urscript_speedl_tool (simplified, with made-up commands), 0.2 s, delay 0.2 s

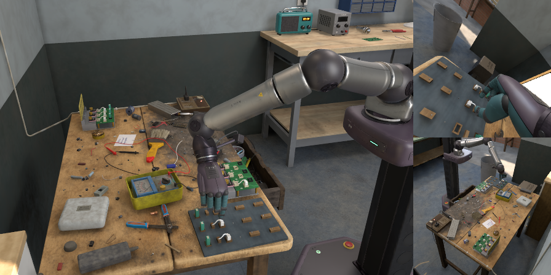R 27 644 811, 1 100 0, 26 0 -97, 11, tips 15 29 125, 15 66 125, 6 43 74, -10 40 66, -21 39 59. Base. Camera 714, 0 46 89, 100 1 0

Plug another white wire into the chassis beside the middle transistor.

speedl(in_tool([0.002, -0.004, 0.002, 0.00, 0.00, 0.00]), a=5)
rq_move(226)
set_thumb([0.000, 0.000, 0.000])
set_index([0.000, 0.000, 0.000])
set_middle([0.000, 0.000, 0.000])
set_ring([0.000, 0.000, 0.000])
set_little([0.000, 0.000, 0.000])
set_base([0.000, 0.000, 0.00])
